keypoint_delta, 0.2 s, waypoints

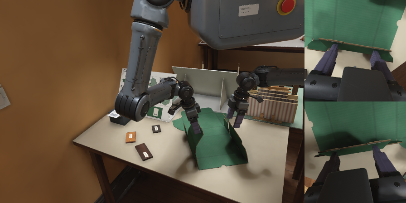R 326 645 906, -21 98 -2, -8 0 100, 73. L 136 645 888, 21 98 2, 8 0 -100, 73. Base. Camera 1565, -5 48 88, 99 11 0

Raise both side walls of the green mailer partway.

R541496503499500500500500500 L459496497500500500500500500 B500500500
